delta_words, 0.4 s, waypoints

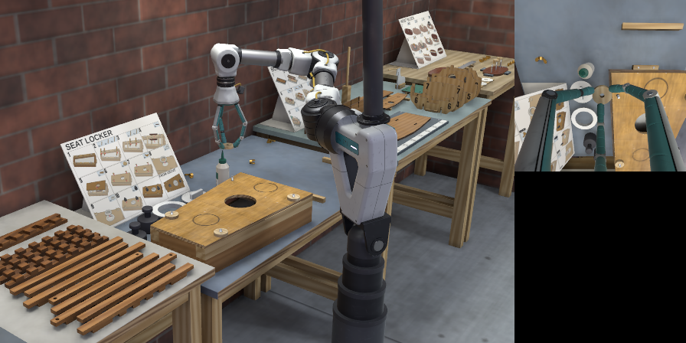R -94 767 2146, 1 100 0, 41 0 -91, 33, tips 0 -20 199, 23 13 200, -20 12 199. Base. Camera 971, 0 37 93, 100 -1 0

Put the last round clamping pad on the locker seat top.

R right 6 down 45 near 81 tipnear 1 close 15t500504499i491496497m507497498 B500500500
